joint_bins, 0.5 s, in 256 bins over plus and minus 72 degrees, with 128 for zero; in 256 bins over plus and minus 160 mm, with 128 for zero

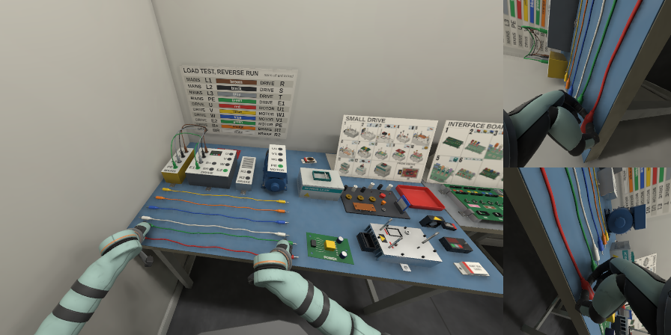R joints 10 14 -45 118 21 -144 95, 337 -174 0, -12 -49 -86, 97 -24 0, 1, tips 15 29 88, 16 49 90, 5 37 60. L joints 9 34 -15 110 23 -82 31, 466 350 0, 10 49 -86, -98 20 0, 1, tips 15 -29 89, 15 -49 91, 5 -37 59. Torso joints 267. Base. Head -7 36. Camera 132 -10 602, 74 -10 -66, -12 -99 1

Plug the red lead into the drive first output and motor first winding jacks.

128 125 130 131 128 124 126 0 128 127 129 128 128 128 128 128 125 128 128 130 131 131 123 128 0 127 130 130 127 127 130 128 128 126 128 128 128 128 128 128
